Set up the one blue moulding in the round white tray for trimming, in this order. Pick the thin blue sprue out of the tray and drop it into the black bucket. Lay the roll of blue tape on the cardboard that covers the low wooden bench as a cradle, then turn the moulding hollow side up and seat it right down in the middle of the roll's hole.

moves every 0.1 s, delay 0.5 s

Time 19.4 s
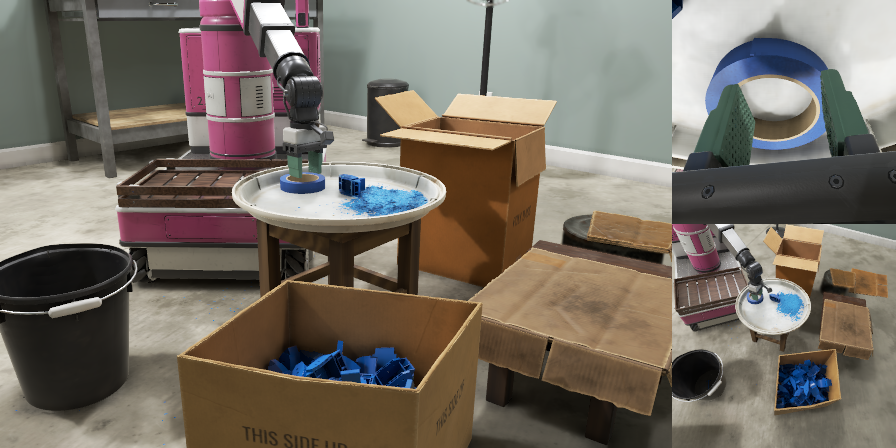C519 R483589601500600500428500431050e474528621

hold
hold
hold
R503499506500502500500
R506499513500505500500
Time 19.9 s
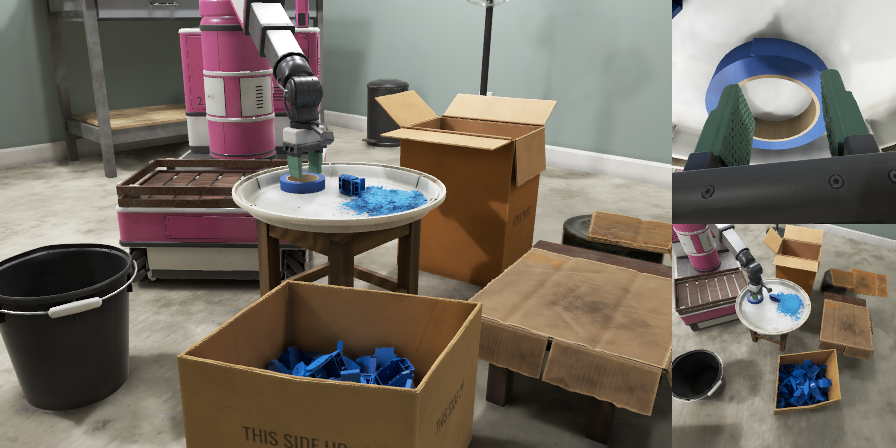C519 R483589600500600500428500431050e474528621

R511499523500508500500
R514500528500510499500
R513503525500509499500
R509507519500506500500
R505512510501504500500
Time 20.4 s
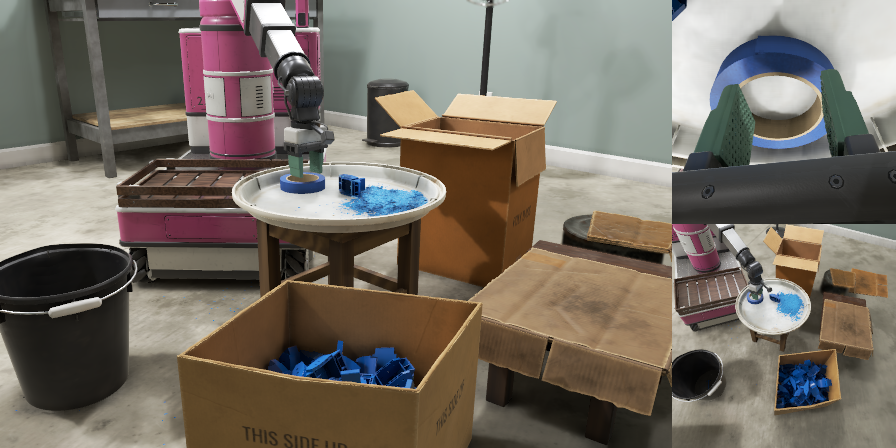C519 R484589602500600500426499433050e475528622

R501515503
R500515500
R500513500
R500507500
R500502500
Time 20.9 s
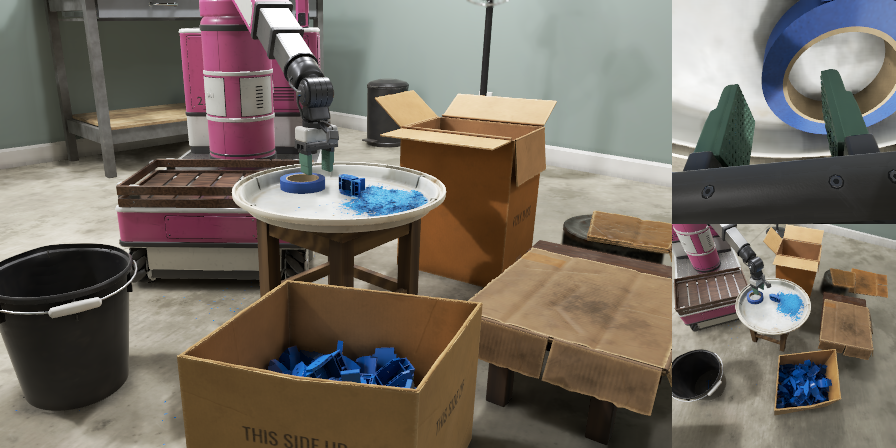C519 R489591614500600499417499444050e480530634

hold
R500499500500500500460
R500498500500500500460
R500499500500500500460
R499499500500500500461
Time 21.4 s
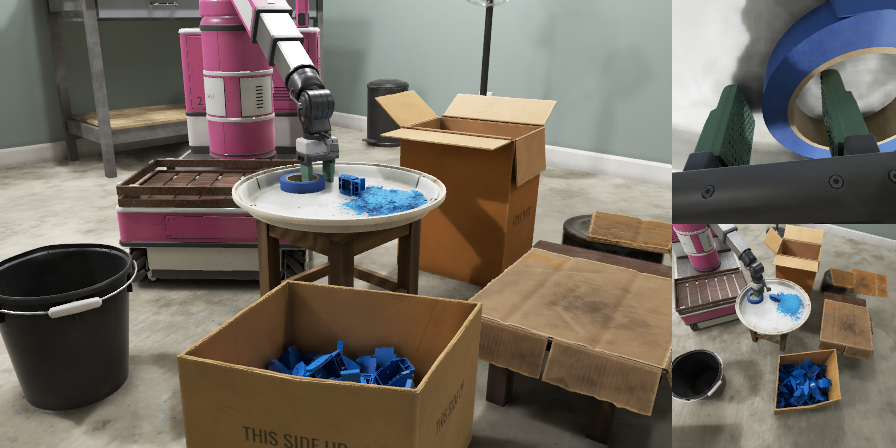C519 R490598615500600500417500445050e480536634

hold
hold
hold
hold
hold
hold
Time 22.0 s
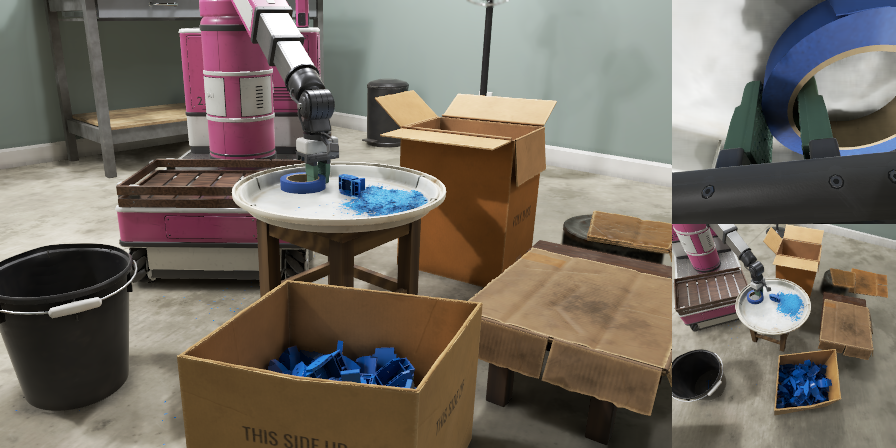C519 R490598615500600500417500445021e480536634

hold
hold
hold
hold
hold
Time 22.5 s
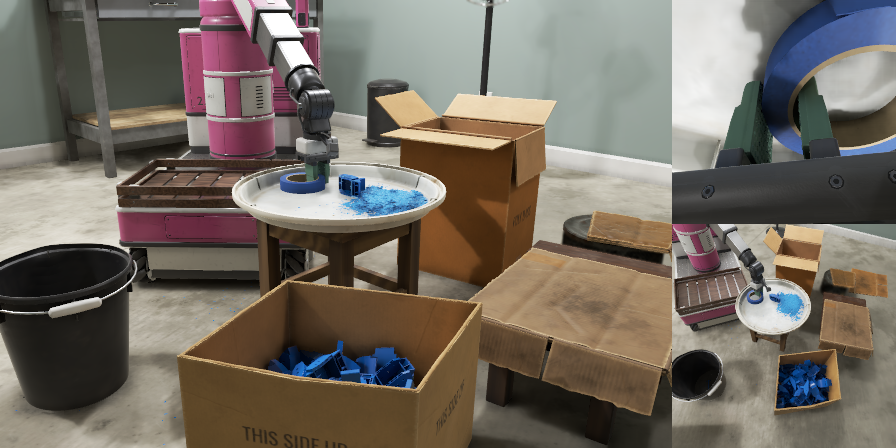C519 R490598615500600500417500445022e480536634

hold
R500492500
R501482499
R505470496500499500500
R512463491500497500500
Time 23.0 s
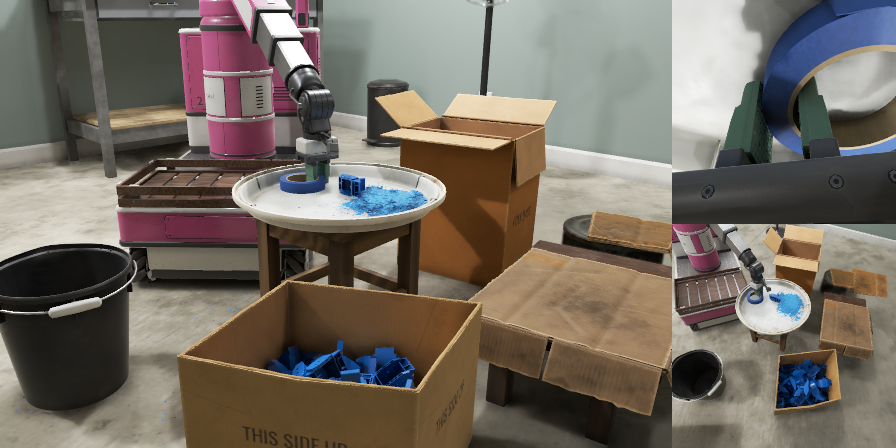C519 R490598615500600500417500445022e480536634

R524468483500495500500
R536478474500494500500
R543489469500493500500
R545495468500492499500
R545497468500492499500
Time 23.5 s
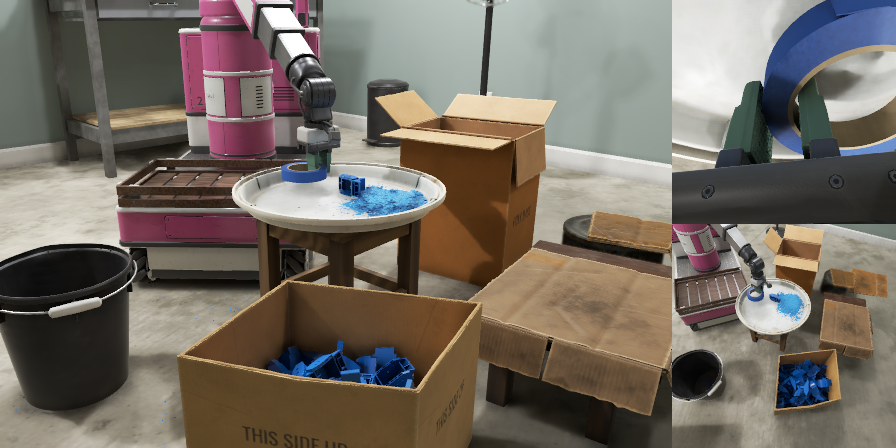C519 R491589613500600500417500444022e481530634

R545496468500492500500
R545497468499491500500
R545497467499491499500
R545497468500492499500
R545496468500492500500
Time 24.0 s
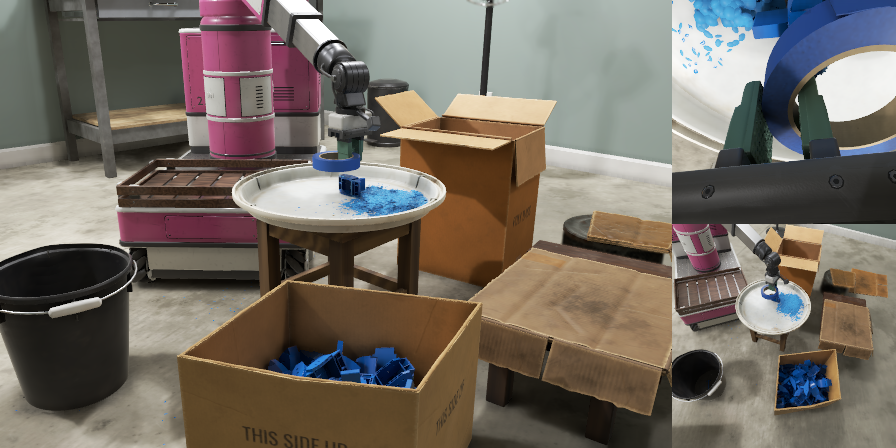C519 R512580599500600501425500434022e498522620

R545496468500492500500
R545498468500492500500
R545501468500492500500
R545503468500492500500
R544507468500492499500
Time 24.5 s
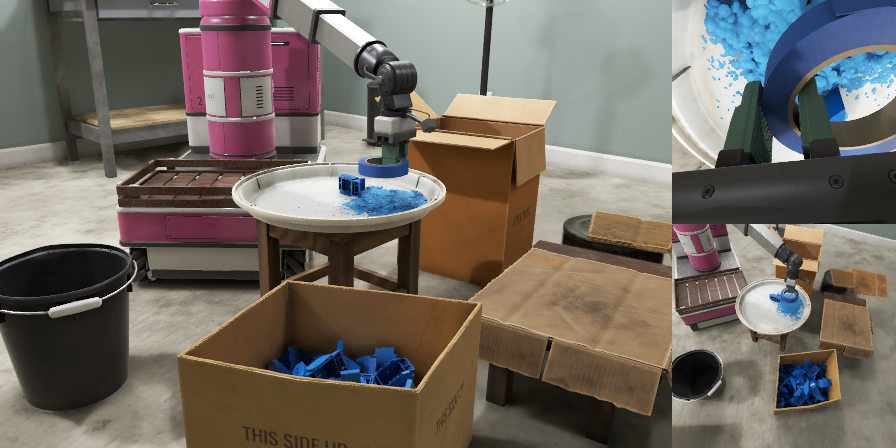C519 R537579582500600500437500423022e521522603

R543511469500491499500
R542516470499491500500
R542519471499491500500
R540523472500491499500
R538527472500492499500
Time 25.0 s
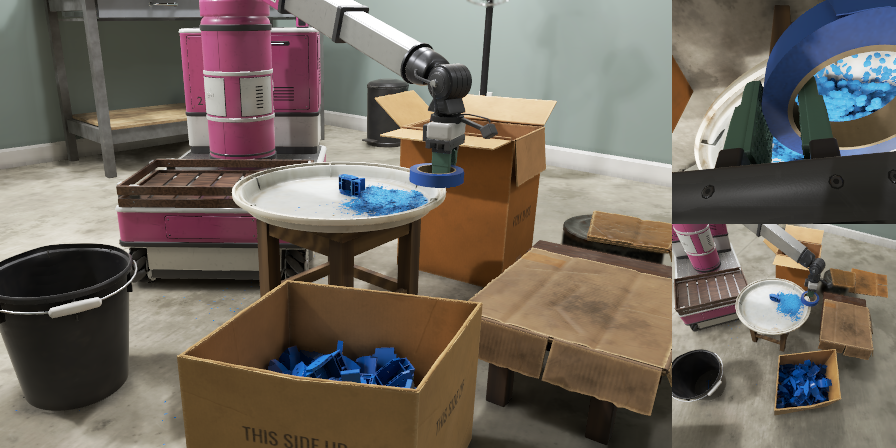C519 R562580564500600501449500414022e546523585

R536530474500492500500
R535532475500492500500
R534534476500492500500
R533536476499492500500
R533536476499492500500
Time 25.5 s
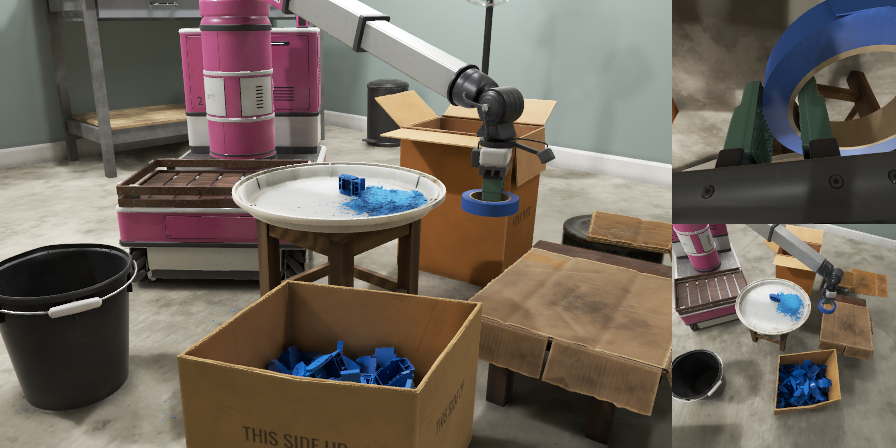C519 R585591549500600500465501406022e568533569

R532534477500492499500
R526530481500493499500
R519526487500495500500
R512522492
R507518496500499500500
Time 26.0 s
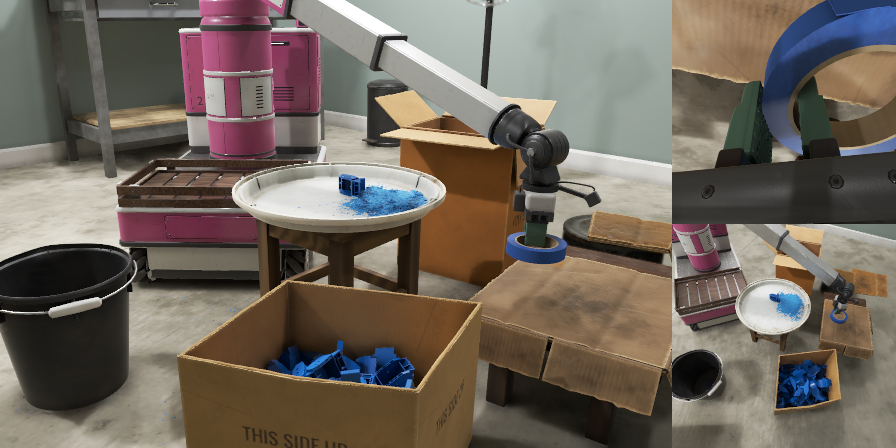C519 R604611535500600500479500402022e587551554

R502515498
R500513499
R500507500
hold
hold
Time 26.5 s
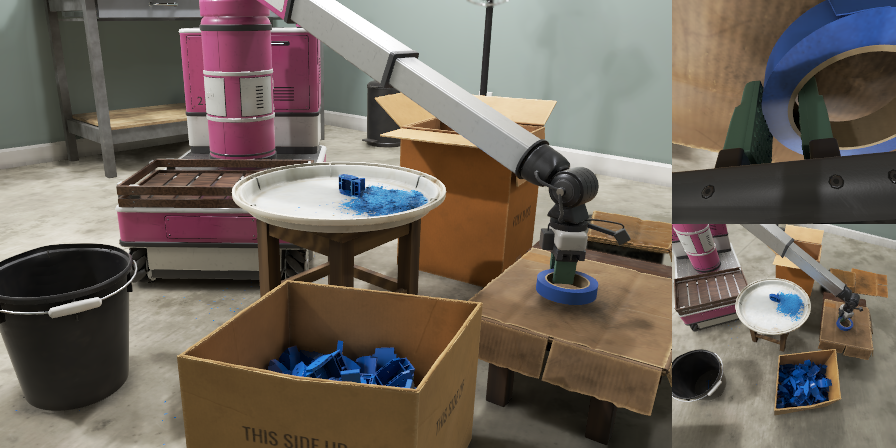C519 R616627527500600501489501401022e600567545

hold
hold
hold
hold
hold
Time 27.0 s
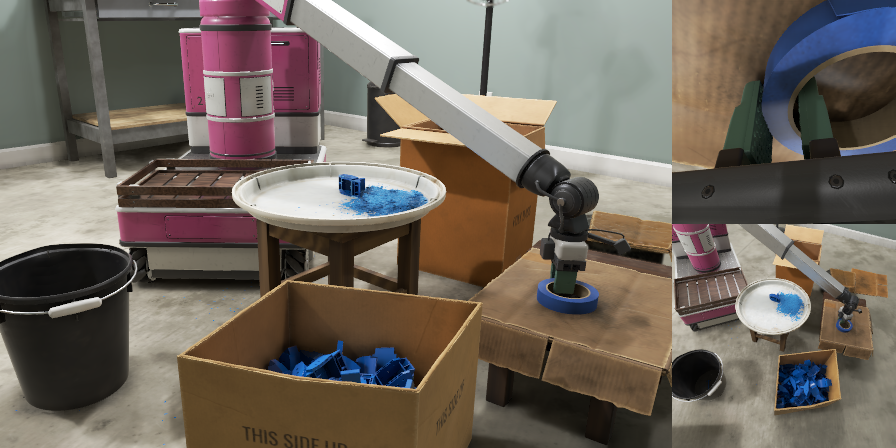C519 R616630527500600500489500401022e601572544

R500503500500500499529
hold
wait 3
R500493501
R500486501
R497476501500499500500
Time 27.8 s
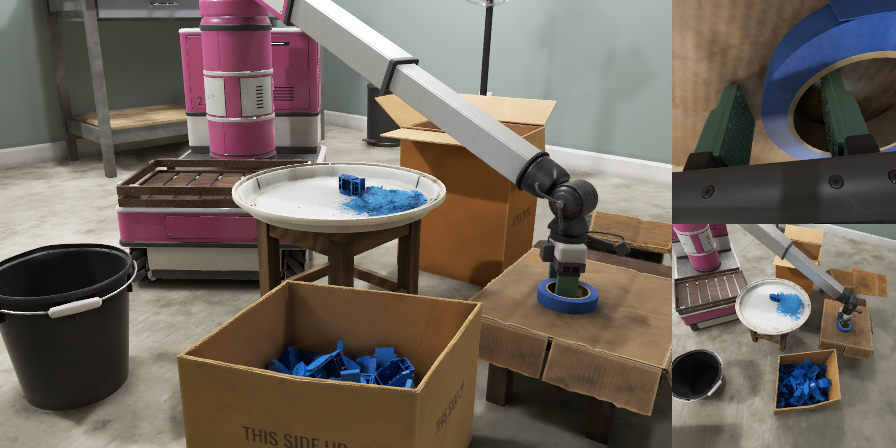C519 R616632527500600500489500401051e601573544

R493465503500498499500
R484459508501496498500
R473460513501494496500
R464464517502492495500
R460467519502491494540
R460469520502491494540
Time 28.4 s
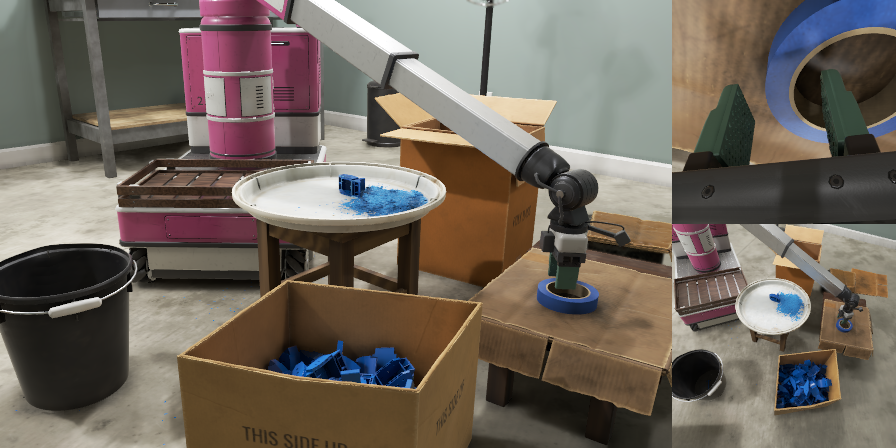C519 R615625527500600500490500401051e600568545

R460470520502491495540
R459471519502490495523
R459471520502490494500
R458472521502491494500
R458473521502491494500
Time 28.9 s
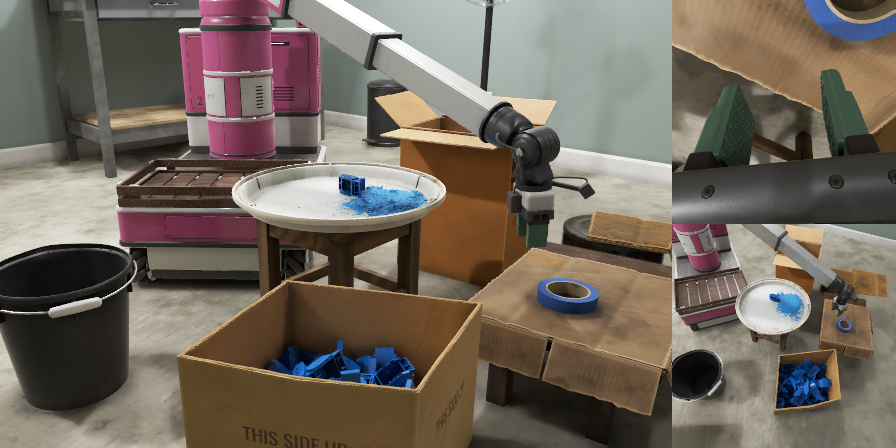C519 R599605536509600504503503400055e582550551

R457475521502490494500
R455477521502490494500
R455480522502490494500
R454483522502490495500
R454486523502491495500
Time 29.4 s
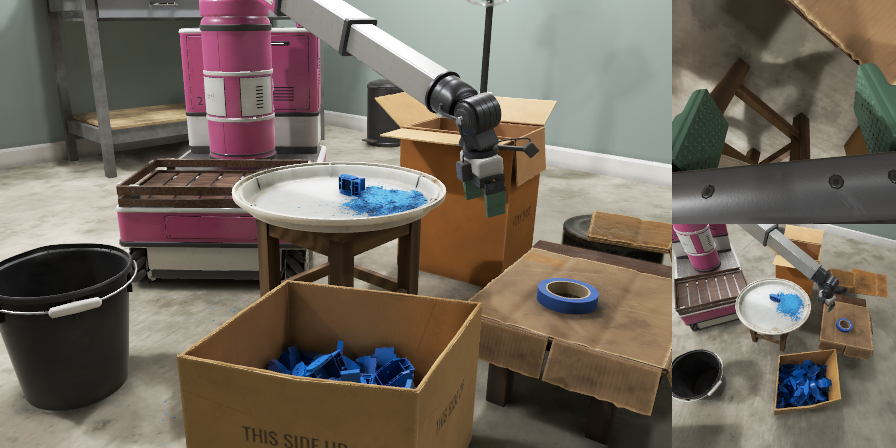C519 R576590547518598510522506403094e556536561

R452489523502491494500
R452492524502490494500
R452494524502490494500
R452496524503491494500
R451498524502491495500
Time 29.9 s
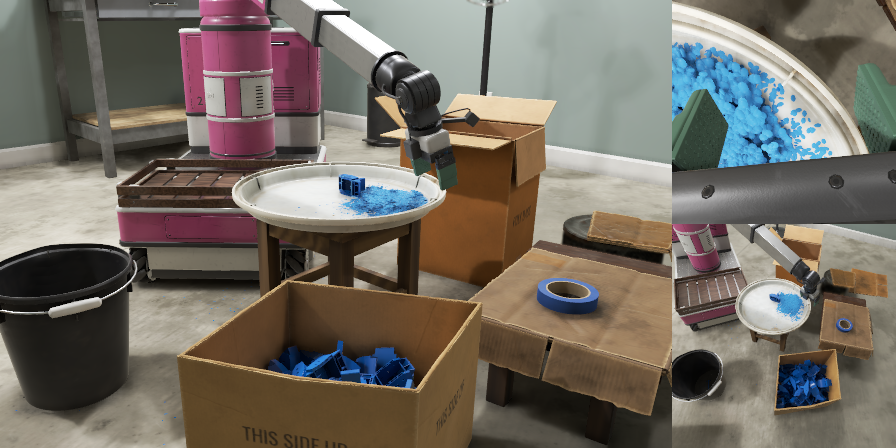C519 R552580558526595517540505409094e529526570

R451499523502490495500
R452499523502490495500
R459504523502492495500
R469512524502493496500
R483516519501495497500
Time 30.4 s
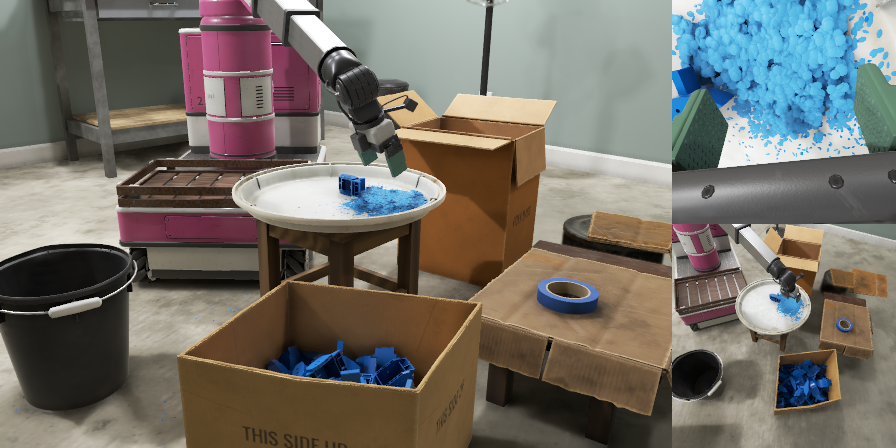C519 R525577571533591526556503417094e502524579

R496515511
R502510505
R502504502
hold
hold
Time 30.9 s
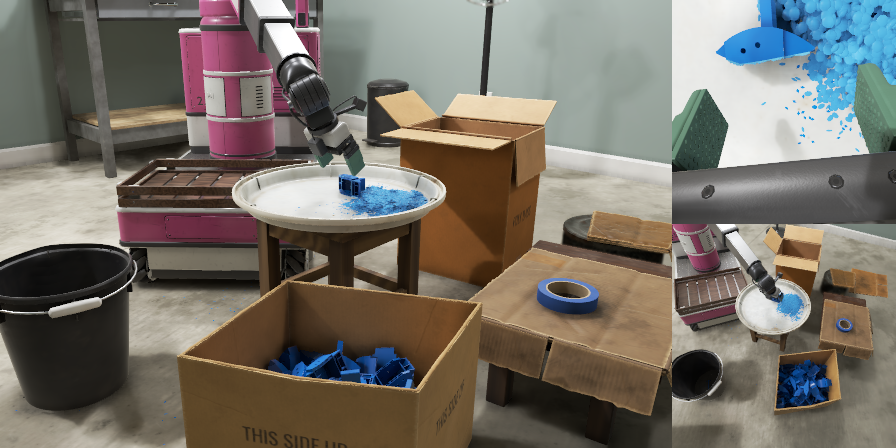C519 R504581584536587534569500427094e480528588

hold
hold
hold
hold
hold
hold
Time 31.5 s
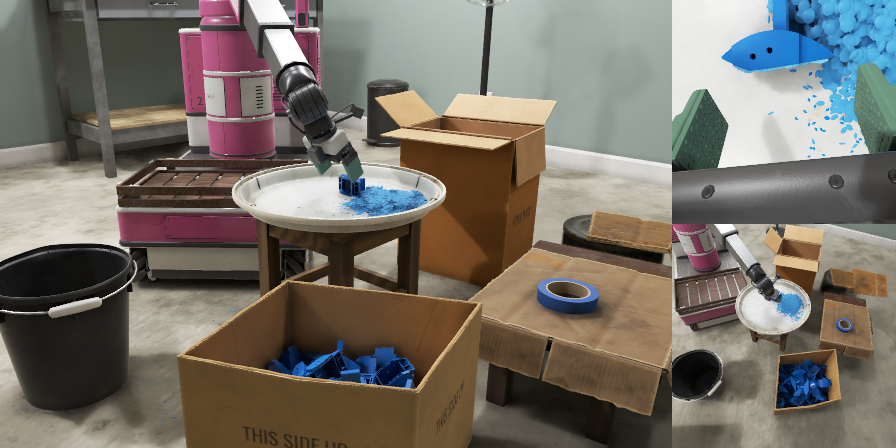C519 R504584586536587534569500428094e479532591

hold
hold
hold
hold
hold
hold
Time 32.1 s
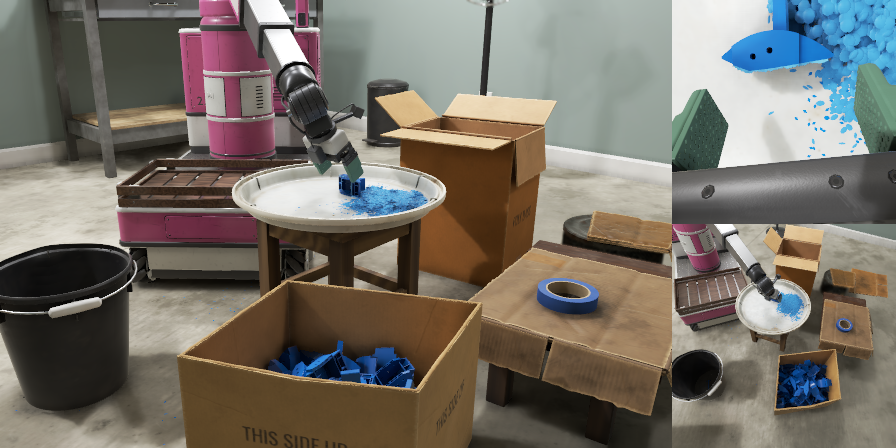C519 R504584586536587534569500428094e479532591

hold
hold
hold
hold
hold
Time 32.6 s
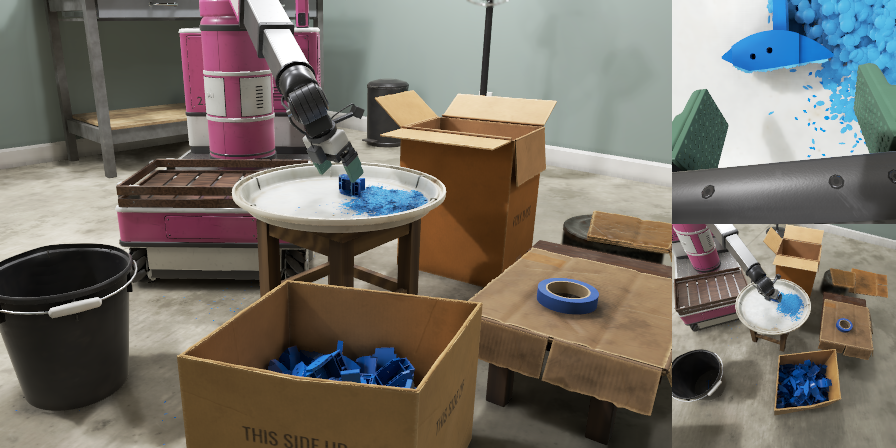C519 R504584586536587534569500428094e479532591

hold
R500502501500502500500
R502505504500505500500
R504510507500507500500
R505514508500507500500
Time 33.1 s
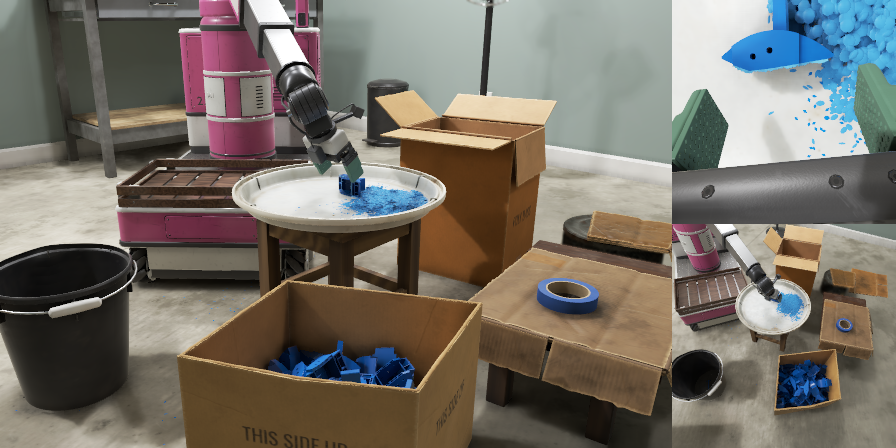C519 R504584586536587534569500428094e479532591

R506516508500506500500
R506515507
R506513505500501500500
R505511504
R503506502
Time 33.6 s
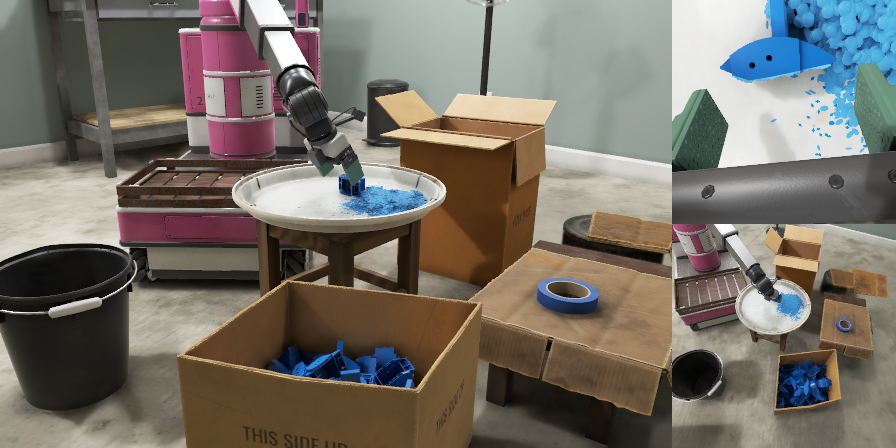C519 R505587588538587532564500424094e479534593

hold
R500499500500501500500
R500499500500501500460
R500499500500500500460
R500498500500500500460
